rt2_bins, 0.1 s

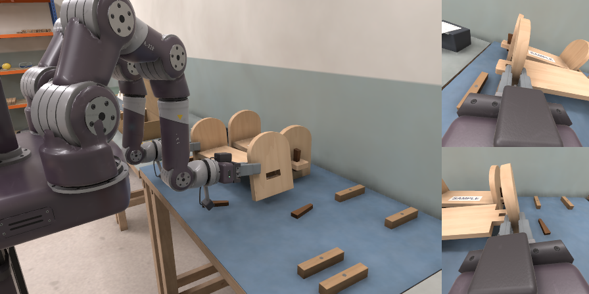R 488 -81 116, 98 -2 -17, 1 -98 18, 18. L 484 251 92, 99 -1 -11, 1 -99 12, 18. Base. Camera -19 -760 476, 49 81 -33, 85 -53 -5

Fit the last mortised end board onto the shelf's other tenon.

0 128 129 128 132 128 128 255 128 128 128 128 128 128 255 128 128 128
